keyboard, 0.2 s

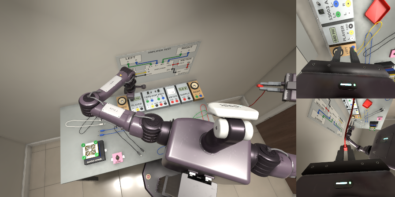R 512 636 383, -82 45 34, -18 36 -91, 11. L -110 1073 549, 0 100 0, -2 0 -100, 27. Base. Camera 2067, 0 89 45, 100 0 0

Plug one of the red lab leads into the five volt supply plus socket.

R> r5 w1 i1 x11
